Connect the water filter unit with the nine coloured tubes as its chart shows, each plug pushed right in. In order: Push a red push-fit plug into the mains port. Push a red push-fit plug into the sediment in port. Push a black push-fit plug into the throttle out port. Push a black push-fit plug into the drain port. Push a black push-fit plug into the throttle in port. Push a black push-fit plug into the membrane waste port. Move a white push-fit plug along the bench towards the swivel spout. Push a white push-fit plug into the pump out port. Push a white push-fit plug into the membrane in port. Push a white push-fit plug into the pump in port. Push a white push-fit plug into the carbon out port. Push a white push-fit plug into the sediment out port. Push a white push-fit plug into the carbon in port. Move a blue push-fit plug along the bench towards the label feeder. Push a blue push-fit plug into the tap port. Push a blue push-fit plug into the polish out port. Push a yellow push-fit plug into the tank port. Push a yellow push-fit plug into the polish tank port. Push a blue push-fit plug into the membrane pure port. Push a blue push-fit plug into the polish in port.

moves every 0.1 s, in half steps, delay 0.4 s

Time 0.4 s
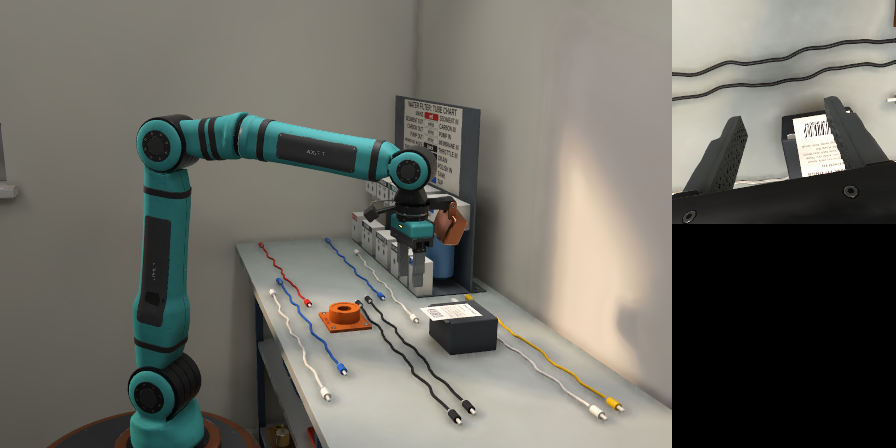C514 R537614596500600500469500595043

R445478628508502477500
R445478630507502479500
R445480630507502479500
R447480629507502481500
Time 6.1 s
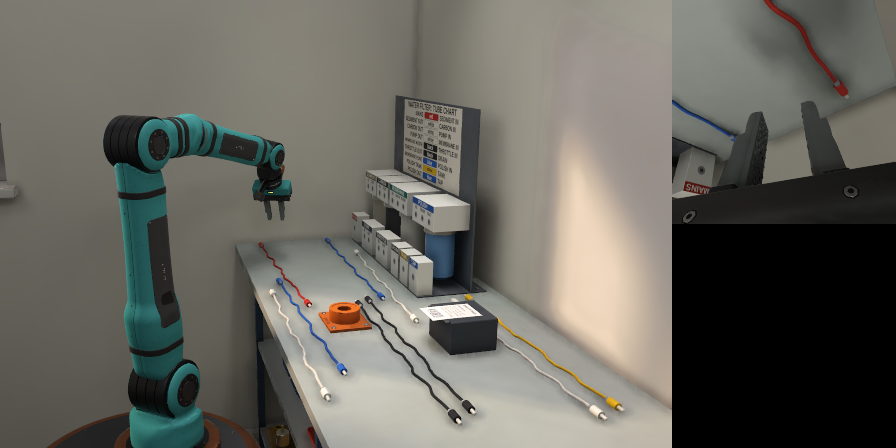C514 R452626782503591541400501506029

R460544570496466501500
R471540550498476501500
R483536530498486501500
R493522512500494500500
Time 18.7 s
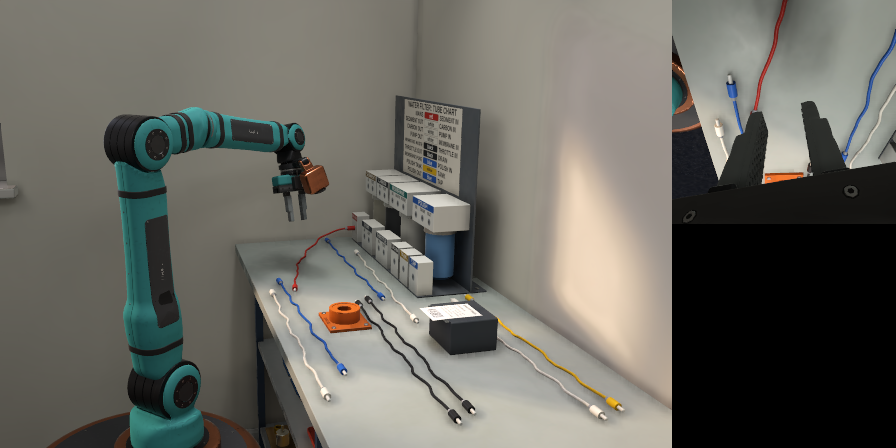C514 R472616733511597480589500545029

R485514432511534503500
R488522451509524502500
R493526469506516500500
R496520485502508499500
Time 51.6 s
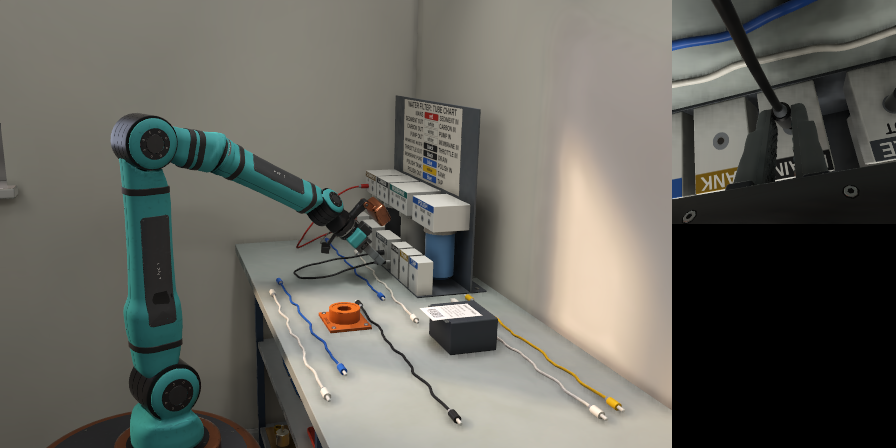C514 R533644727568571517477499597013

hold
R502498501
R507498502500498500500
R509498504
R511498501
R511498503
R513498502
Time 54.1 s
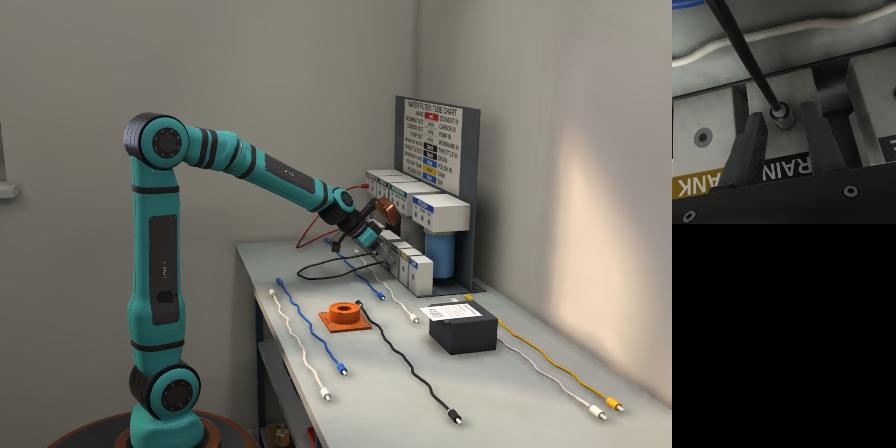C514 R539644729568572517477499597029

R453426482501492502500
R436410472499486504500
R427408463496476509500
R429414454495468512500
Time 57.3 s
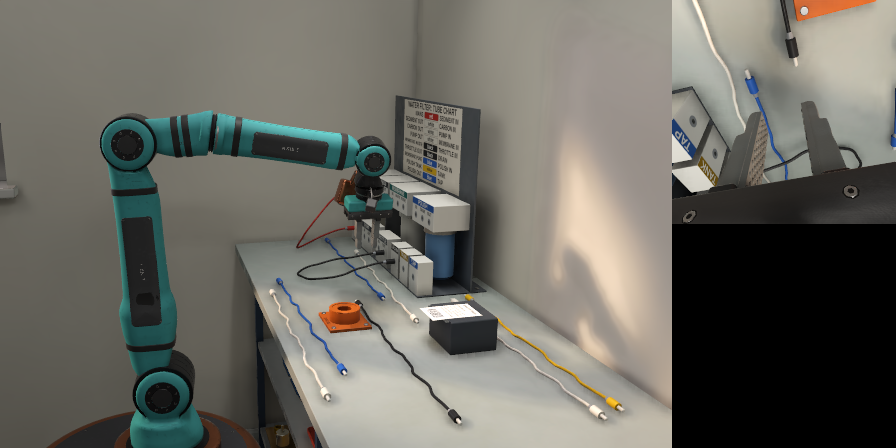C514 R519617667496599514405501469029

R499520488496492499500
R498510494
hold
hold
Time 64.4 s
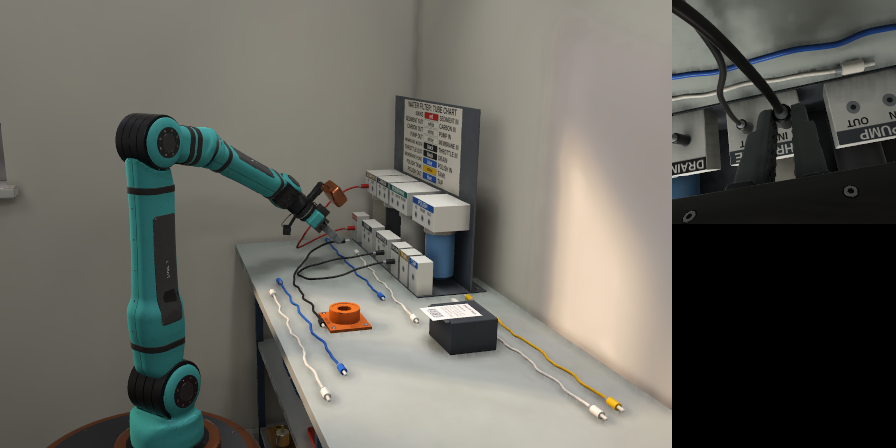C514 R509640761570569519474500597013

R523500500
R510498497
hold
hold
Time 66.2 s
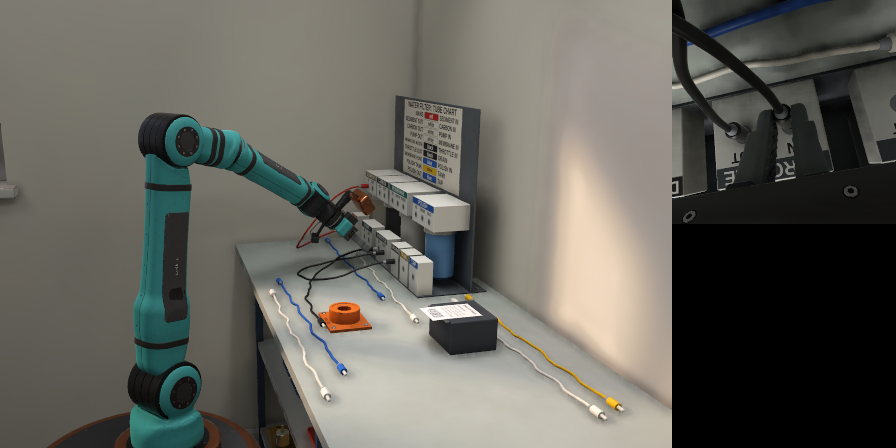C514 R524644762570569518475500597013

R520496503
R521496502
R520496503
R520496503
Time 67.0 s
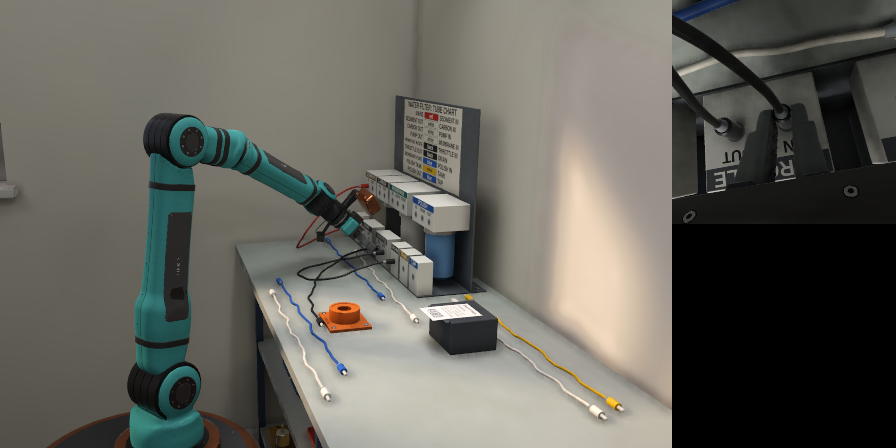C514 R529644763569570518475500597013

R499498498
hold
hold
R495492497
R486474494
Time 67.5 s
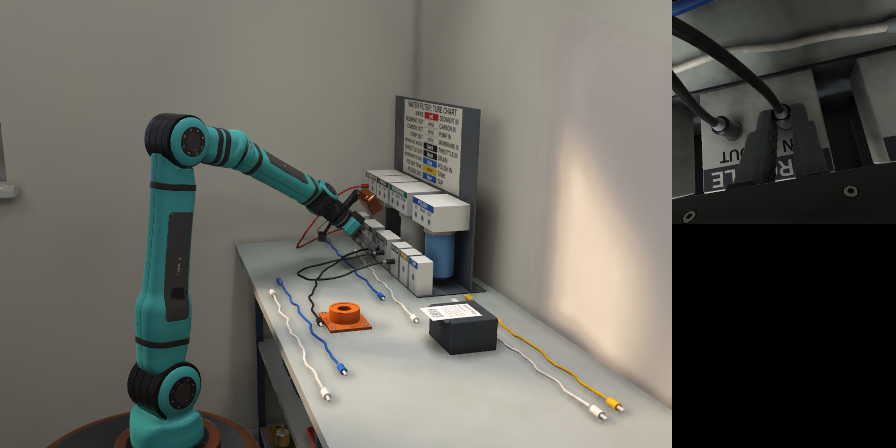C514 R529644763570569518475500597026

R474452489
R454426478499502502500
R438410466499504504500
R427406448498506509500
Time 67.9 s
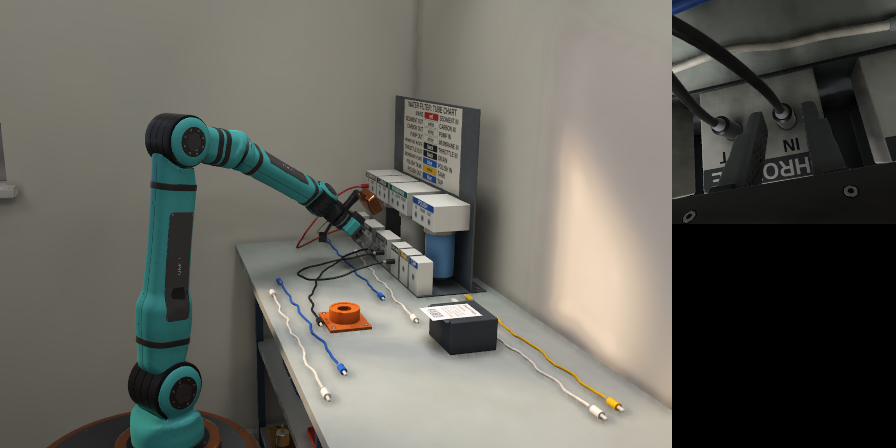C514 R529644763570569518475500597029

R426410432498508513500
R436422412495512520500
R448432396494514524500
R462446382496516528500
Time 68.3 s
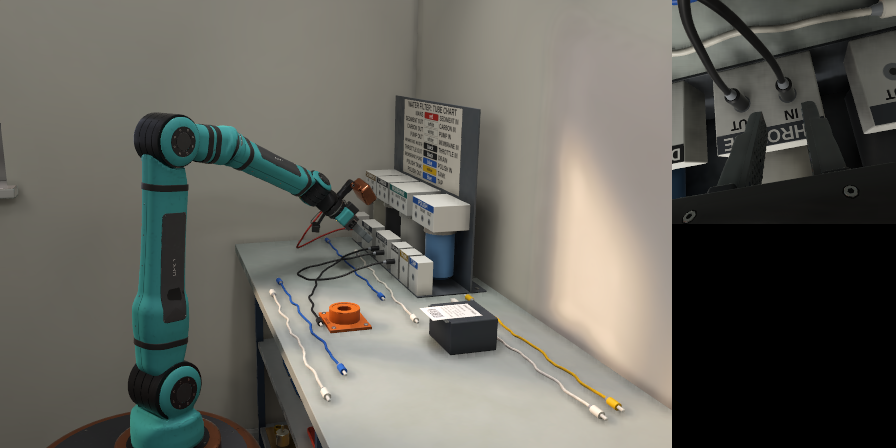C514 R522632759569570517476500597029

R474458372496516528500
R483472366496516530500
R490482363498516528500
R494490360498516528500
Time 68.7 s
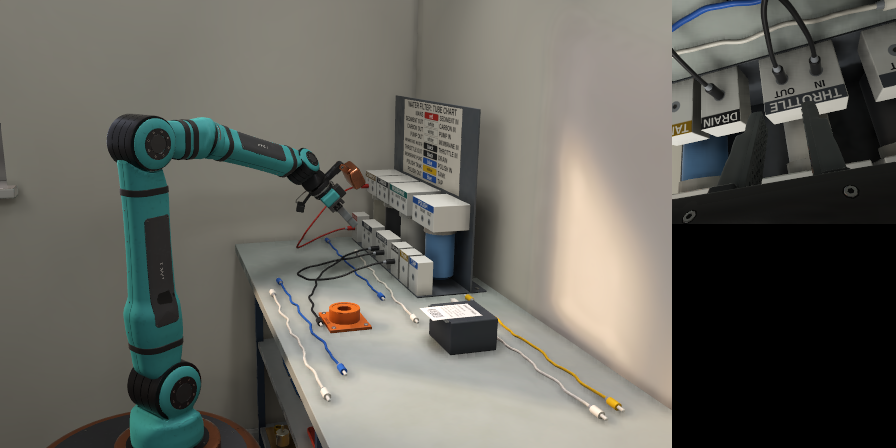C514 R511619745562578511482500598029

R496496362497516526500
R498500361497516526500
R500504361499516525500
R502506360499516525500
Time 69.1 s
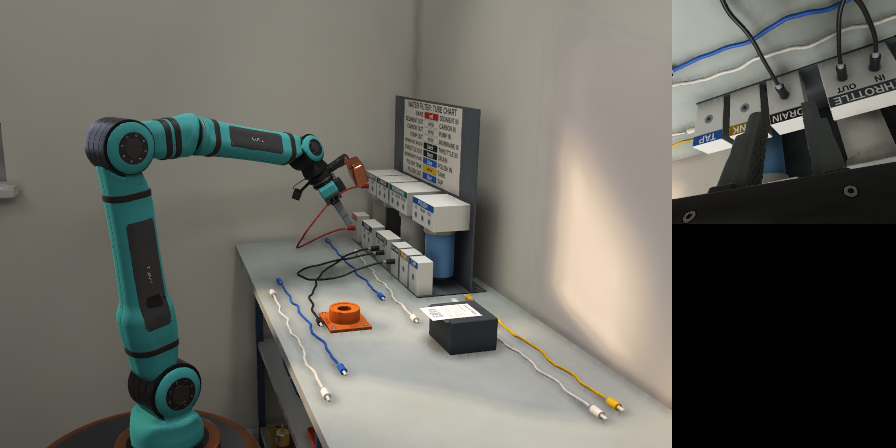C514 R509615722549587505491500600029

R502506360499516525500
R502506362501516525500
R502506362501516525500
R504508362501514525500
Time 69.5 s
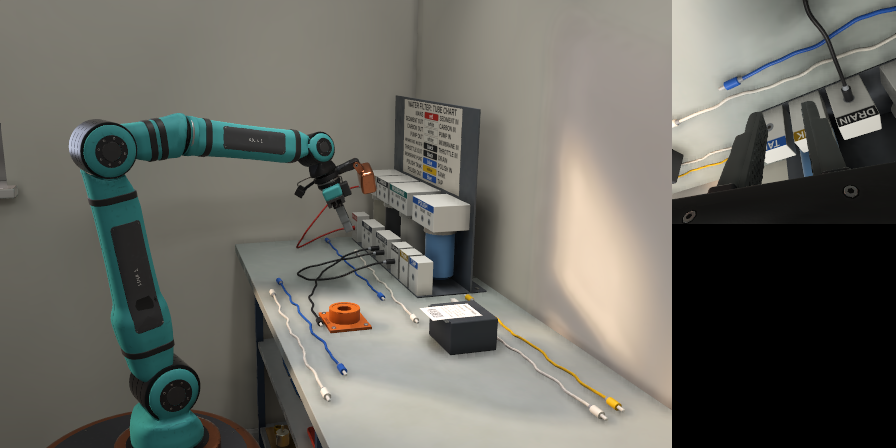C514 R509615699536593500500499600029

R505510365501514525500
R505514378500512523500
R503518395501512518500
R504526426499508513500
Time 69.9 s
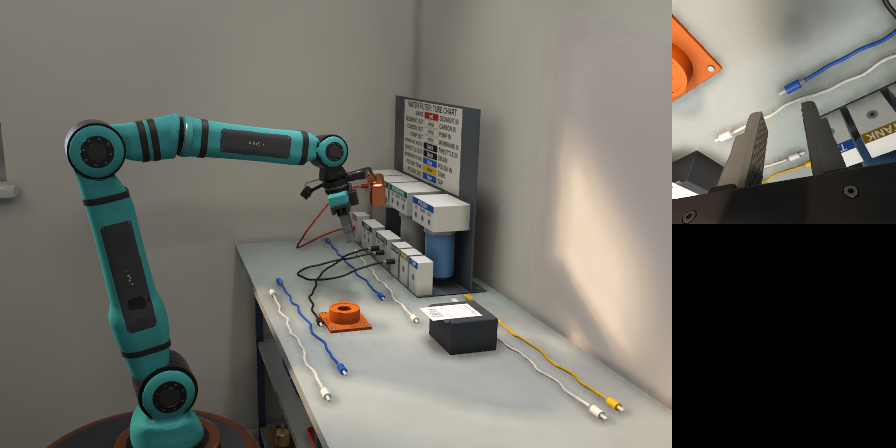C514 R510616677522598499509499600029

R501528454
R502522477
hold
hold
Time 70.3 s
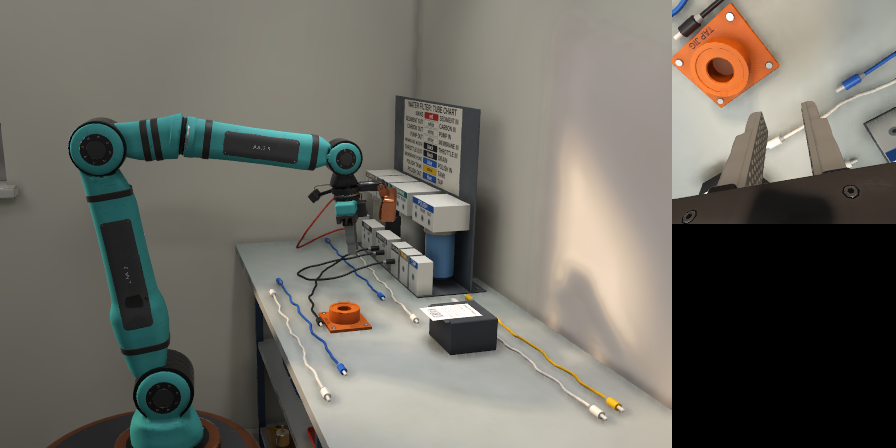C514 R511619657509600499516499599029

hold
hold
hold
hold
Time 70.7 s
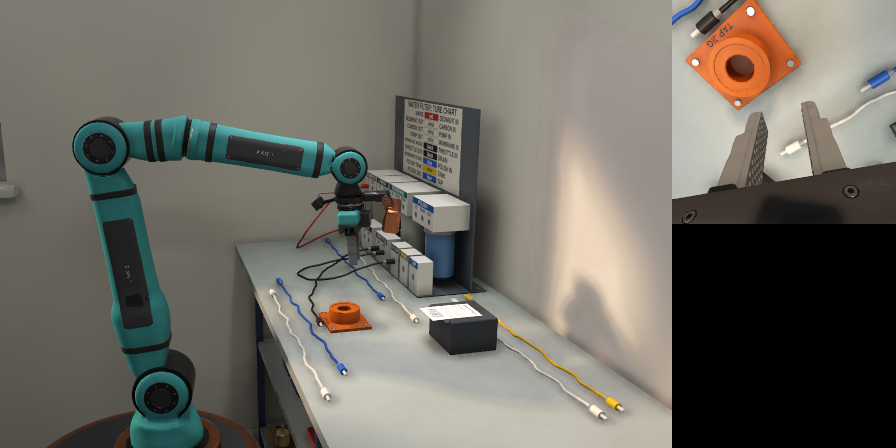C514 R511622653507600499517500599029

R498500501
hold
hold
R498498501
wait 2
R488504501500508500500
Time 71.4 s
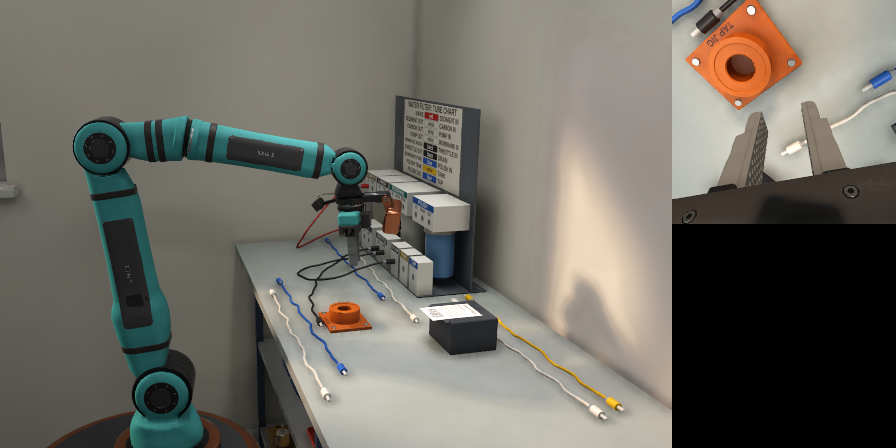C514 R511623653508600498517500599029

R478510504499516498500
R473512506499528496500
R472510504498536494500
R476508503498542494500
R477506500498544494500
R478506502498544494500
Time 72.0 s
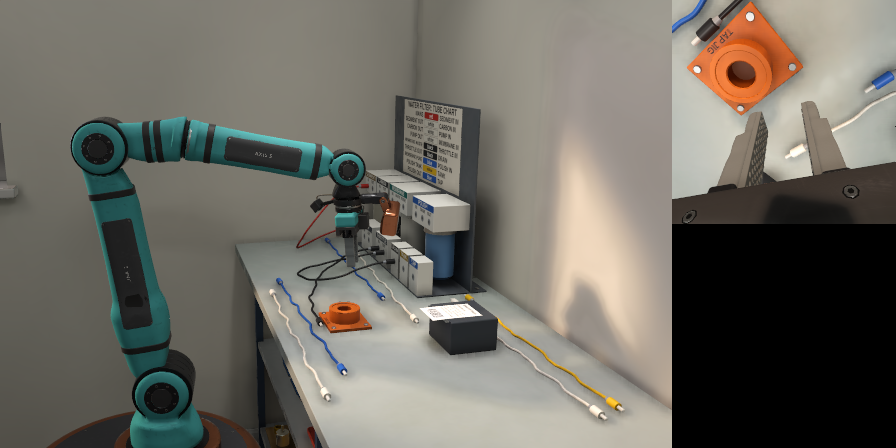C514 R509624654508600498525500597029

R476506503496544495500
R474506503496544495500
R474508503496546495500
R472508504495546495500
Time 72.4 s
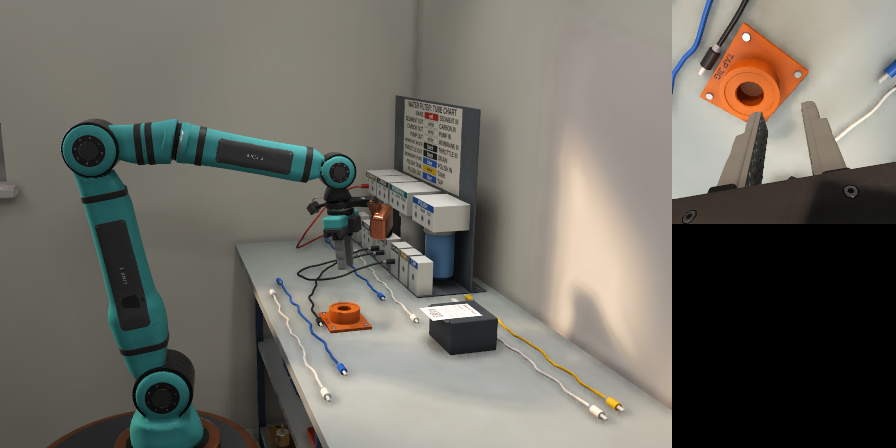C514 R505626654510599494548500588029

R472508504495544495500
R470508504495544495500
R470508504495544497500
R468510505495544497500
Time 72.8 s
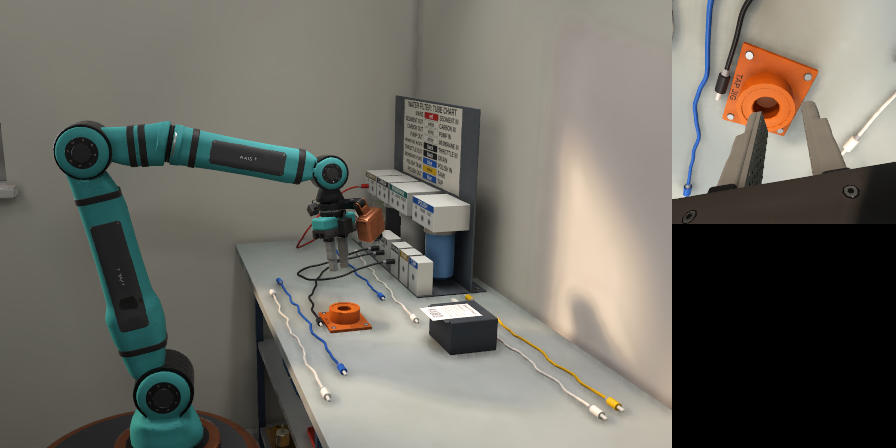C514 R501627655511599489570500572029

R466510505495544497500
R461512509493544498500
R455516509493544498500
R453528511496536499500
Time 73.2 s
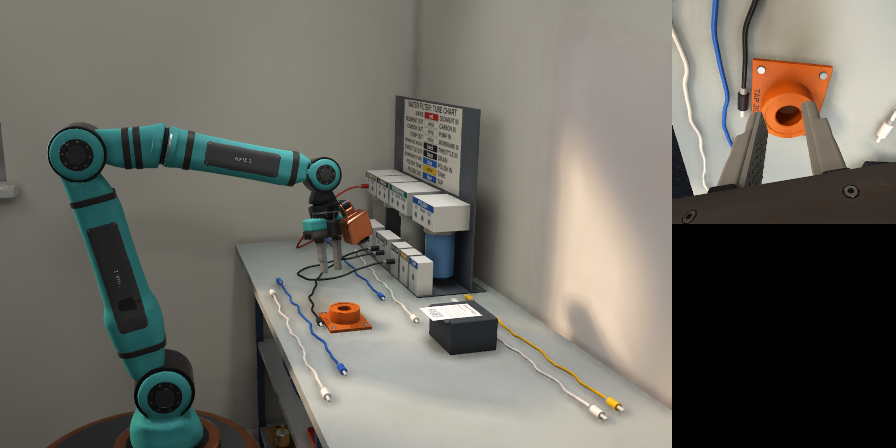C514 R496629655510598483586500551029

R455538511498526499500
R467542507498514501500
R480540504
R490526503
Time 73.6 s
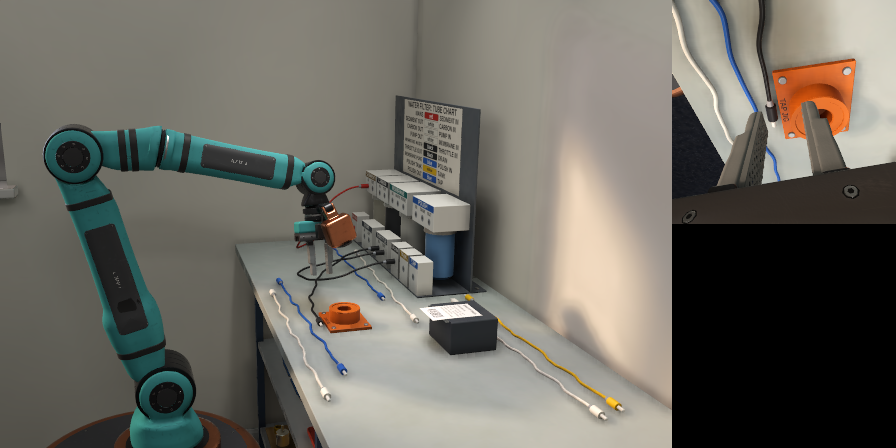C514 R489632657507597478596500528029

R496512501
hold
hold
hold
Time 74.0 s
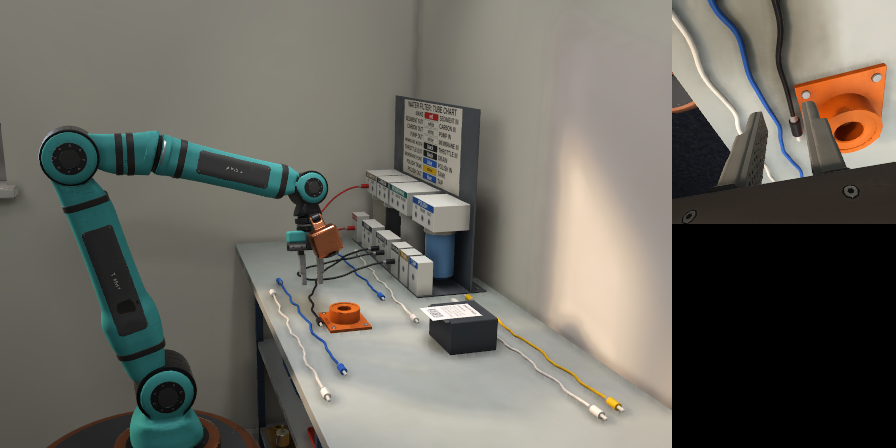C514 R485639658505597476598500522029

R498514501
R498532501
R501552502500498500500
R501564502499496498500
R501560502
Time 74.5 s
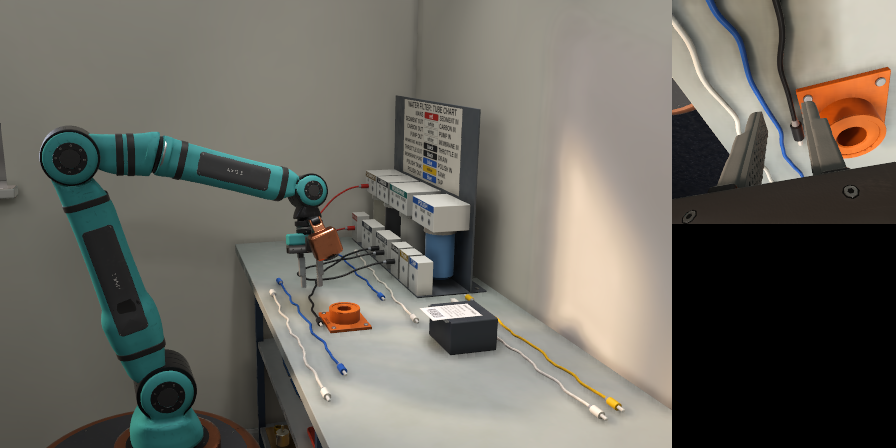C514 R485640658505597477597500522029

R498550501499496498500
R500532500
R500522500
R500512500
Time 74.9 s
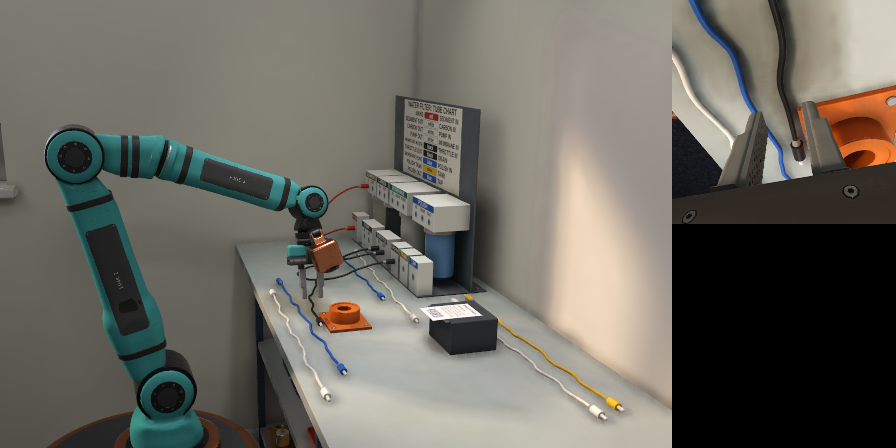C514 R486650658506597476597500524029

hold
hold
hold
R498500501500500500471
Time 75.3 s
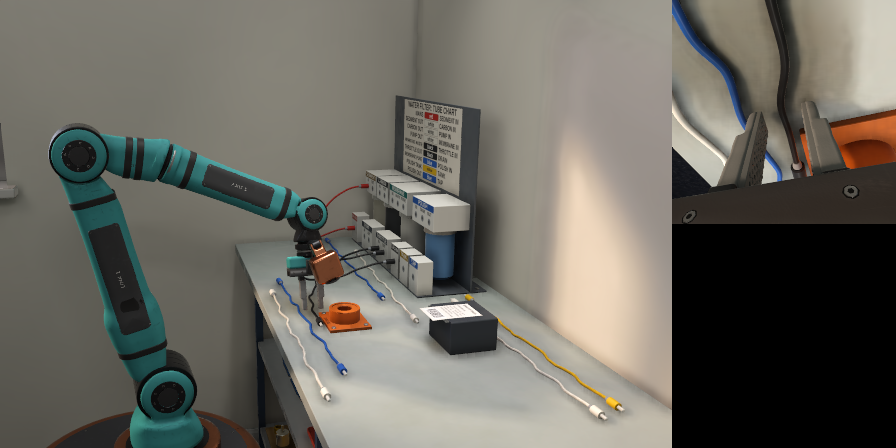C514 R486655659506597476597500525029

hold
hold
hold
hold
hold
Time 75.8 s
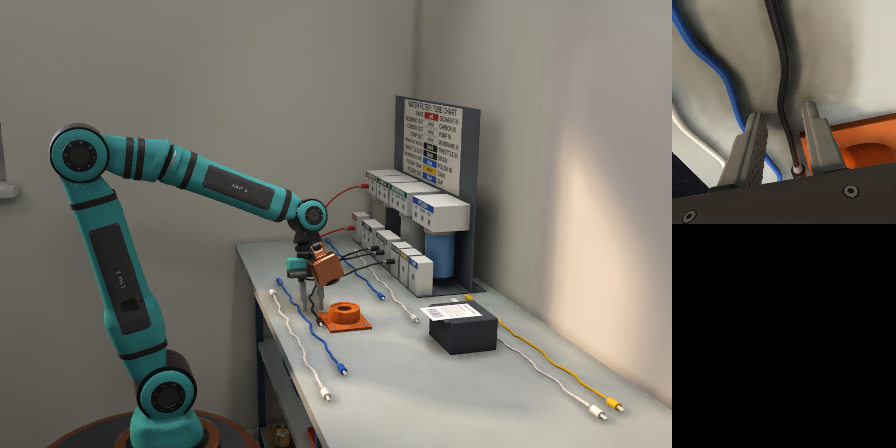C514 R486655659506597476597500525008

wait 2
R498484513
R497472532500498500500
R508470564500492500500
R521478594502486499500
R532490612502480501500
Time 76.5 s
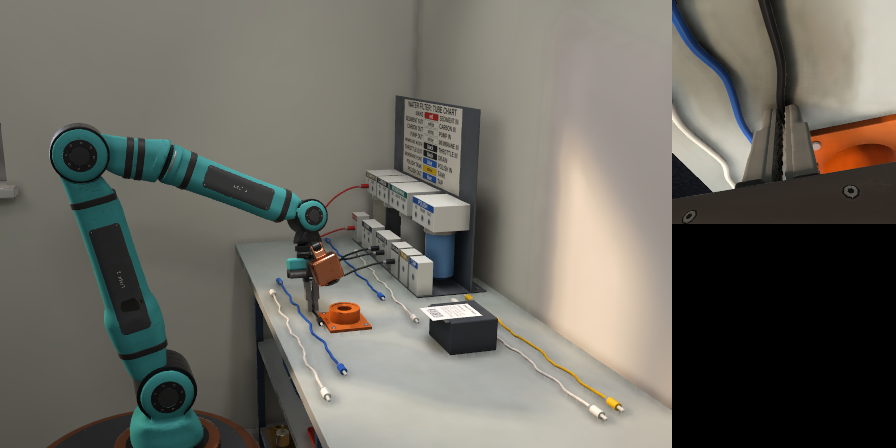C514 R486655659506597476597500525005

R535498617502476501500
R534504605502478499500
R527508586502484499500
R516516556
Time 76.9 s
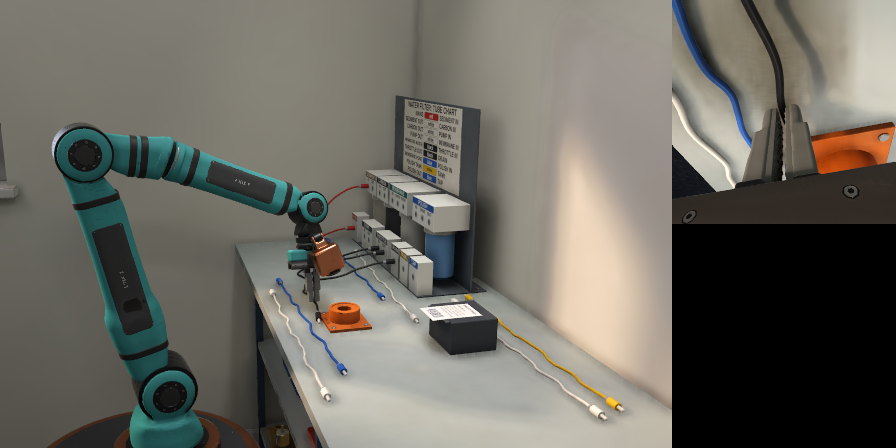C514 R487651670508597476596500530005

R509520531
R503516512500498500500
hold
hold
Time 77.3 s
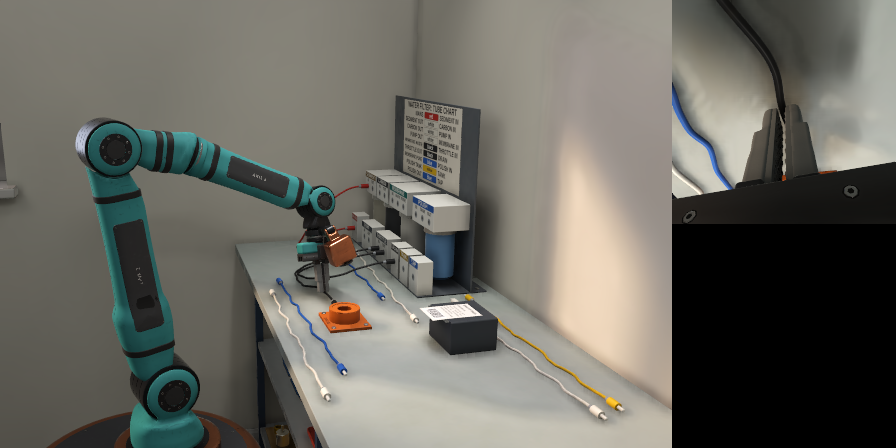C514 R493652687510597477591500540005

hold
hold
R498498499502500499524
hold
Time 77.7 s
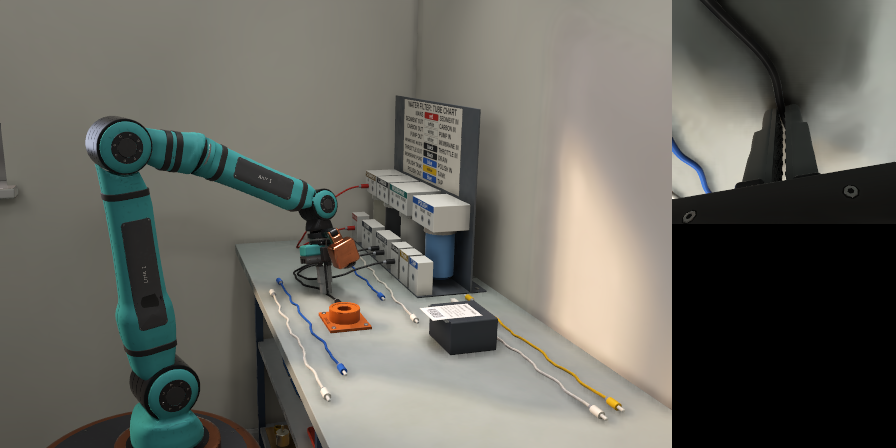C514 R494655689510597478591500542005

hold
R500498500500500500500
R501490496
R505474488
R509456473495500497500
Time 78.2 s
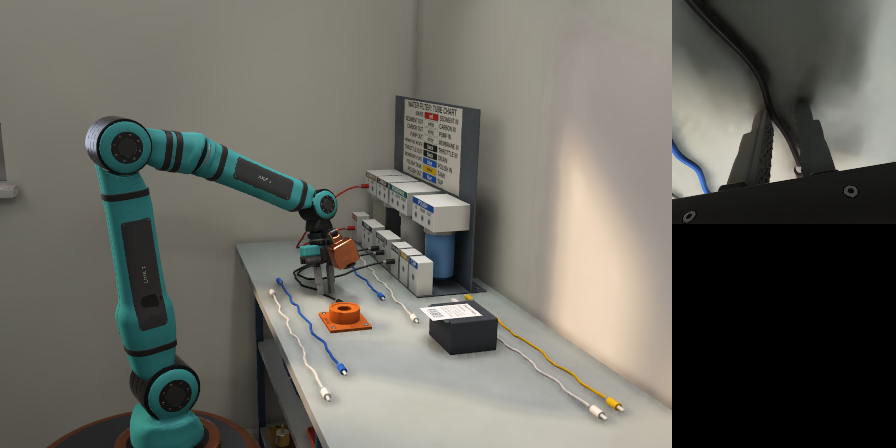C514 R493655689510597478591500542029

R517442456488500493500
R521440444481500493500
R525444441481500491500
R521454448483500492500
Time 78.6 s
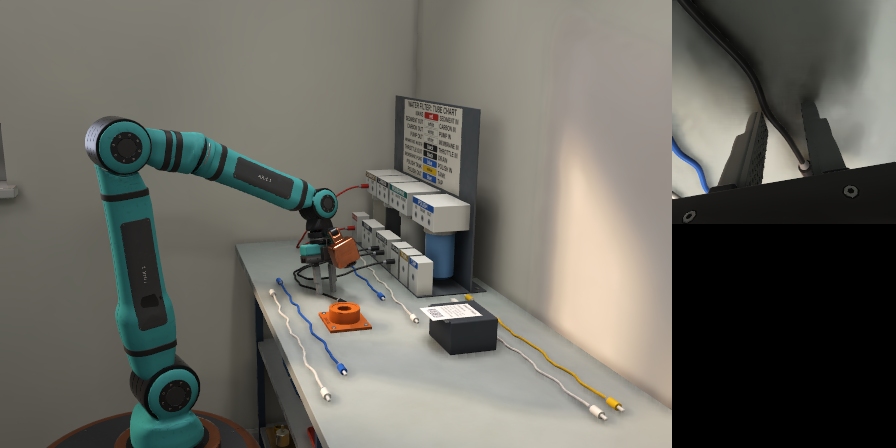C514 R494653688510597478591500542029

R514464461
R509474474
hold
hold
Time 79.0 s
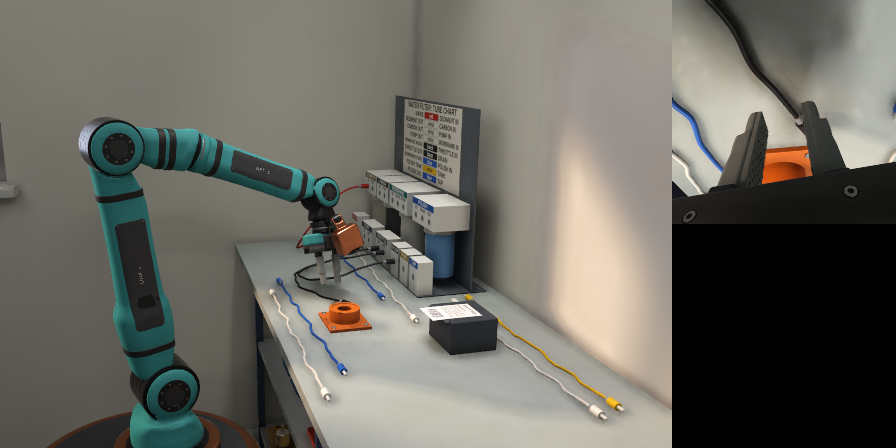C514 R498643680514594469591500542029

hold
hold
R499506498495494497500
R501512498490488494500
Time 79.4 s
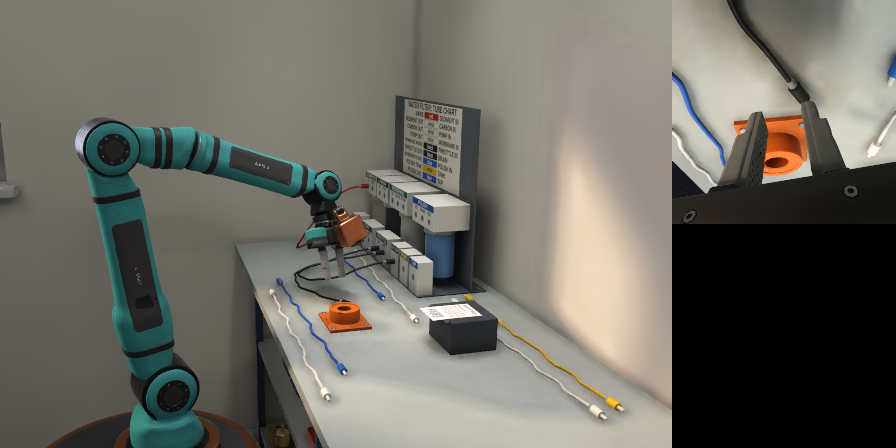C514 R500640676516593466591500542029

R505516495483480492500
R509516493480474489500
R510520491478470488500
R511522488477468486500
R515528485479468485500
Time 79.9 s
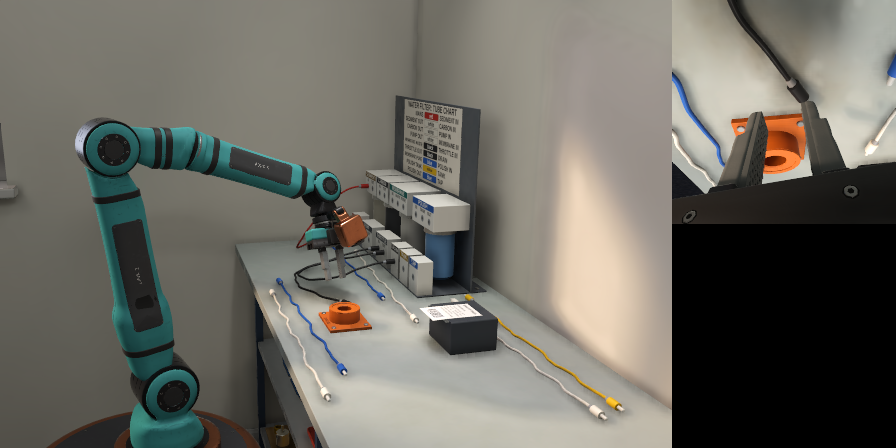C514 R500641675519591464589500545029

R520534482481468485500
R519540480487478489500
R515540481491486492500
R511534487
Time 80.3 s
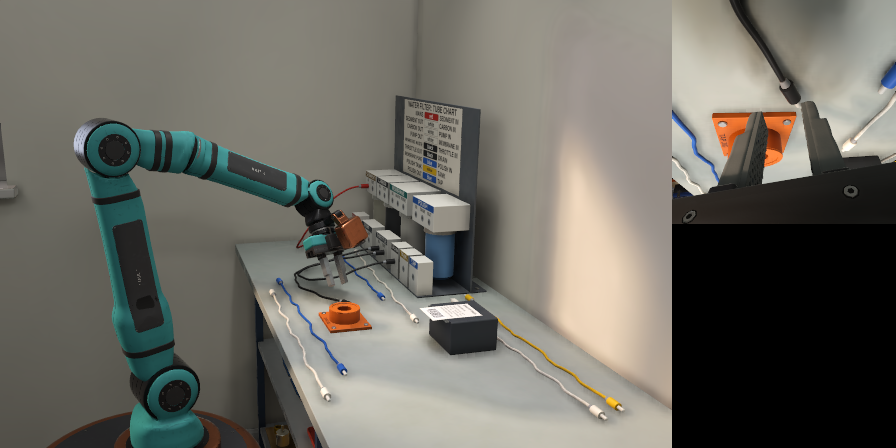C514 R502645674532584457580501560029

R506526490499498498500
R505514495
R501506496
hold
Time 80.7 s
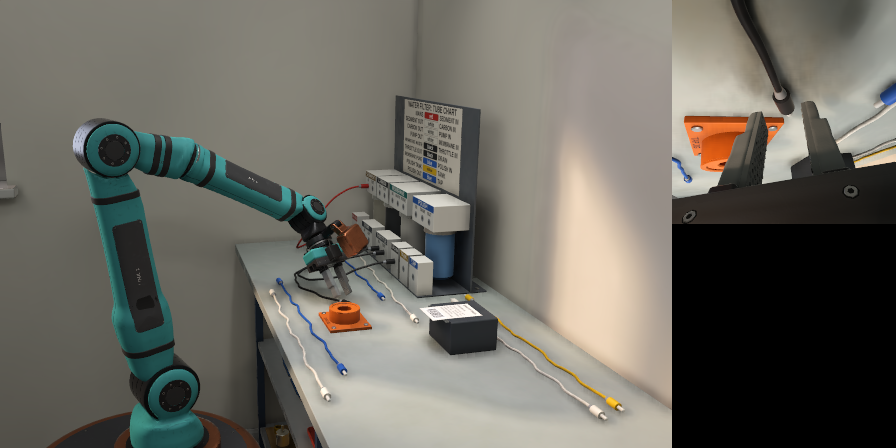C514 R506651671542579455572501570029

hold
R499498498500500500471
hold
hold
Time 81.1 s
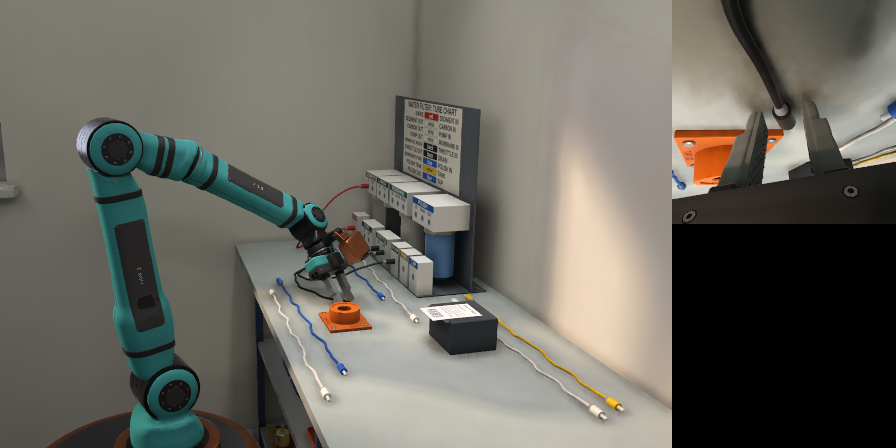C514 R506654670543578455572501570029

R498498501
hold
hold
R498476501
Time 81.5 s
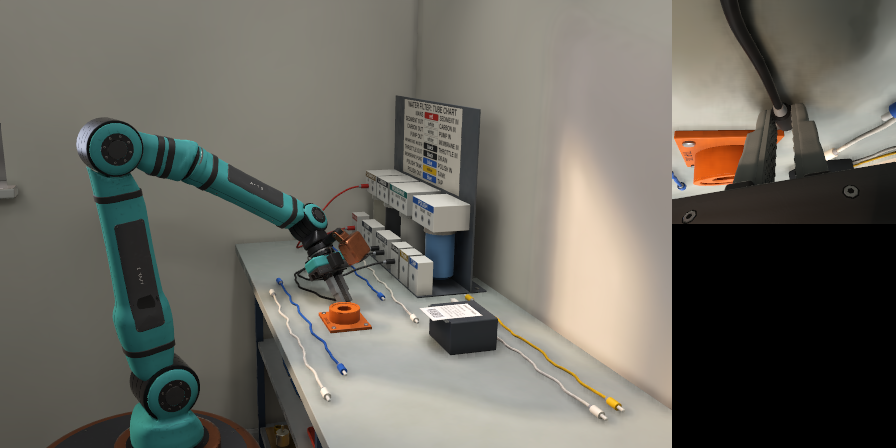C514 R506654670543579455572501570013

R497450505500498500500
R498414515500494500500
R498390528500490500500
R496376543500484500500
R493374556500480500500
R491380569500474500500
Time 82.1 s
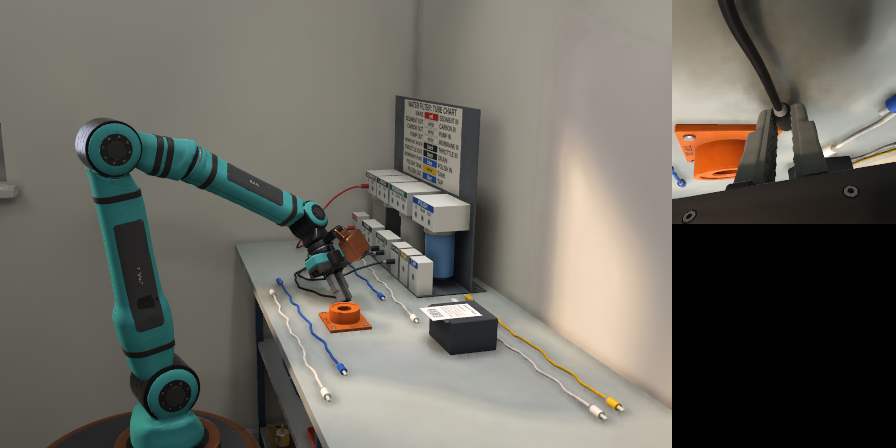C514 R506650670543579455571501570013

R489388580500470500500
R489398593499464498500
R490408603499460498500
R488424612500456500500
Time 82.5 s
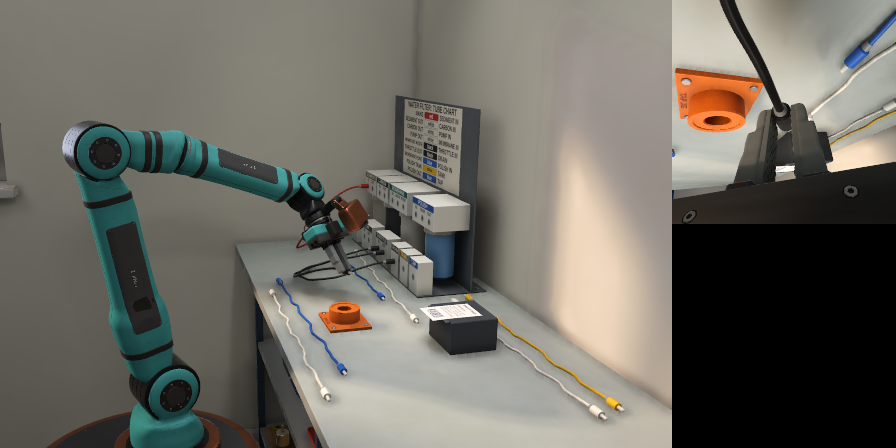C514 R506630678547578460564501577013

R485438616502454499500
R485452616502454499500
R485464616502452499500
R485476615500452500500
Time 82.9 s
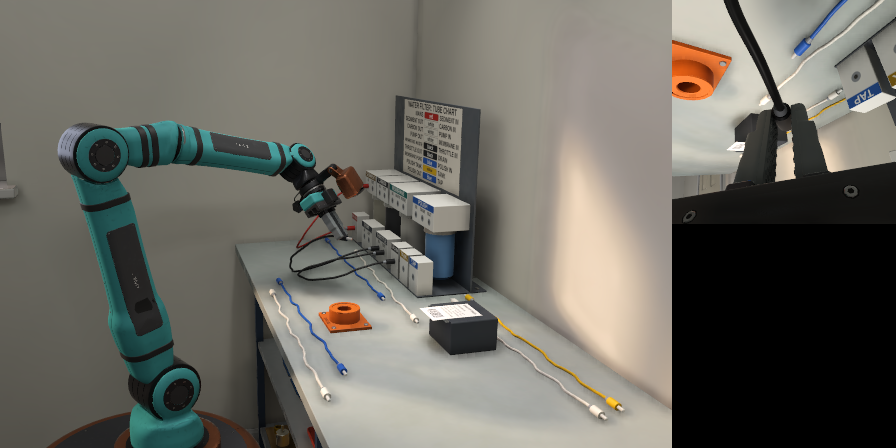C514 R504613694555578470547501588013

R486484612502452499500
R490492611502452499500
R501498612502452499500
R522506614502454499500
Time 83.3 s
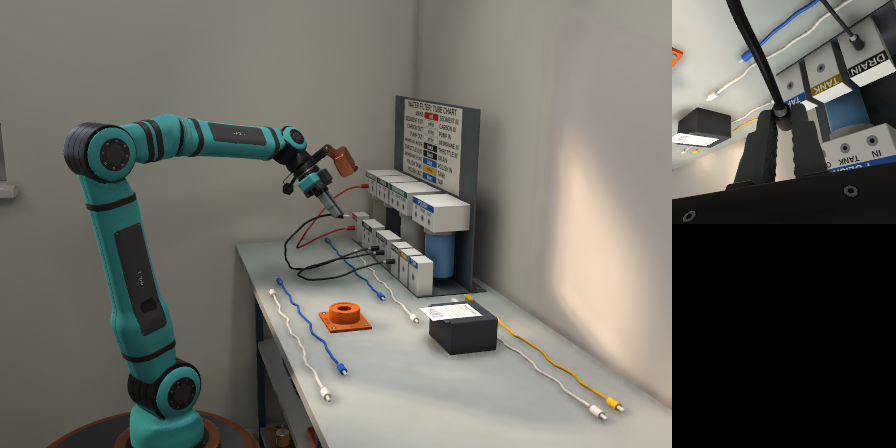C514 R501605713561578485522502598013

R546510612502458499500
R578516598502468499500
R602516581502478499500
R619516562
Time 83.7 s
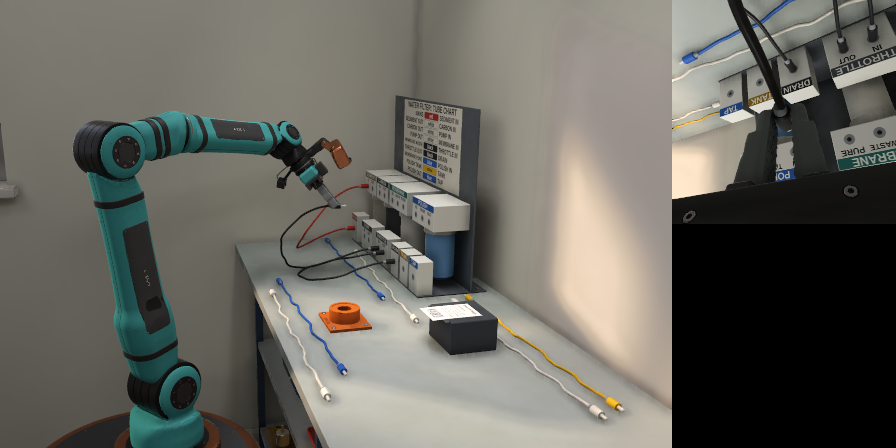C514 R500603732563578502494502600013

R624514548502494499500
R616512534
R600510523
R575506514
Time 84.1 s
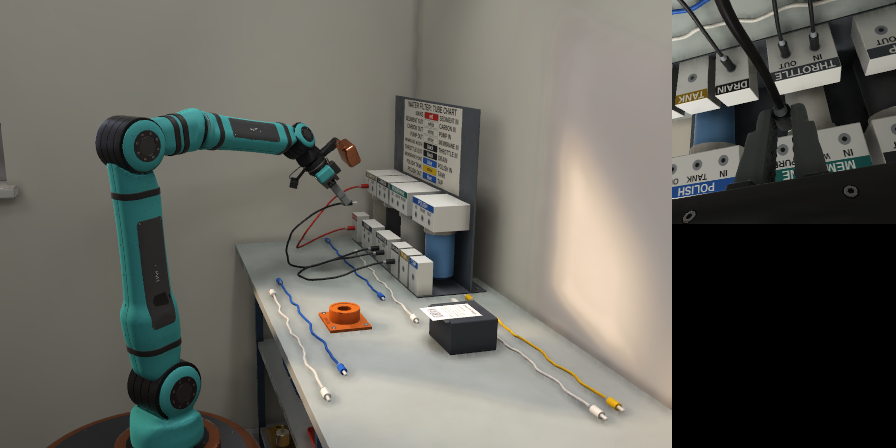C514 R513606749561578514476502597013

R553504510
R528502504
hold
hold
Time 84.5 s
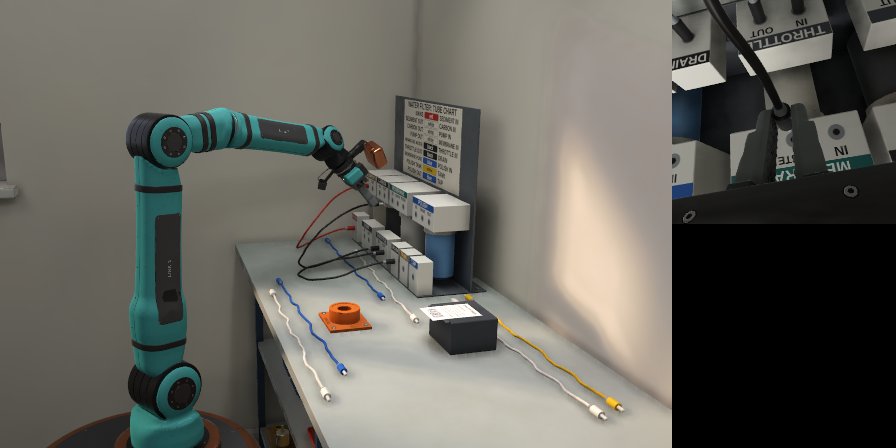C514 R532608755561578515475501597013

hold
hold
hold
R499496496
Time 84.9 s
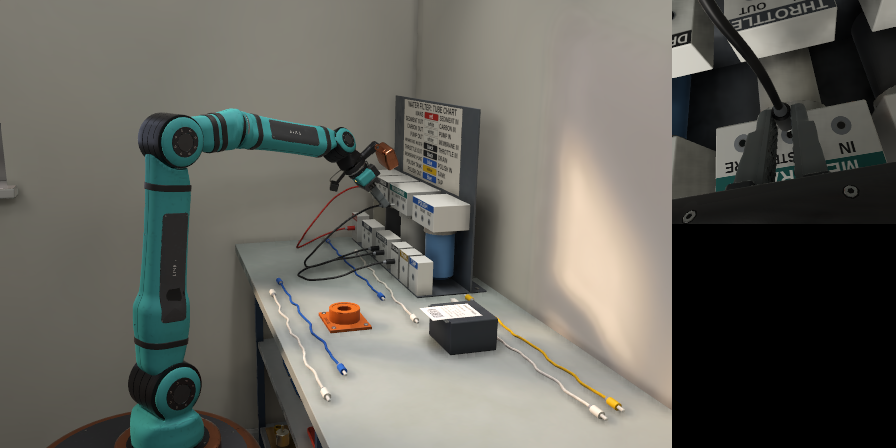C514 R537609757561578515475501597013

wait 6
R504494499499498498500
R508492500499496498500
R511494501
R511496501
R511496501
R513496501
